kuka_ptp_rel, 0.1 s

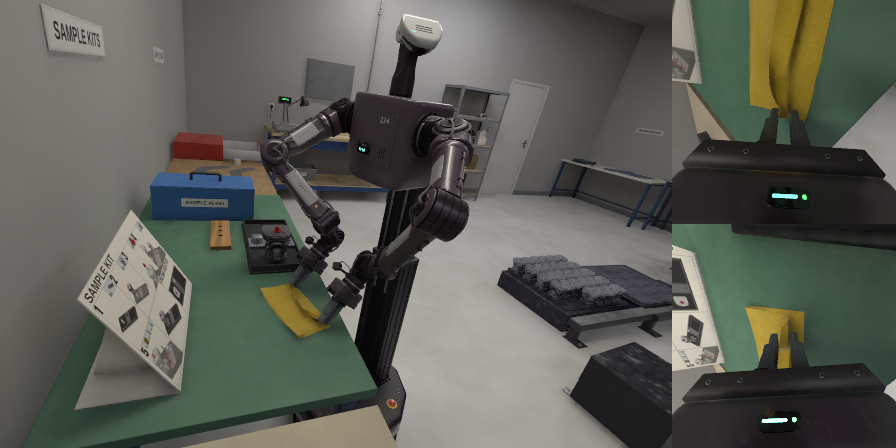R joints 63 9 -132 100 -53 -74 97, 338 -60 28, 64 -5 -77, -76 5 -64, 16. L joints 65 34 -147 108 29 -63 16, 362 145 27, 64 -4 -77, -77 5 -64, 15. Torso joints 921. Base. Camera 899 723 661, -62 -68 -38, -77 62 14

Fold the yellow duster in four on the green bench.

R: PTP_REL {A1 -0.18, A2 0.18, A3 0.26, A4 0.18, A5 -0.28, A6 -0.27, A7 0.01}
R: GRIP(16.5)
L: PTP_REL {A1 0.11, A2 -0.07, A3 -0.26, A4 0.19, A5 0.30, A6 -0.16, A7 -0.09}
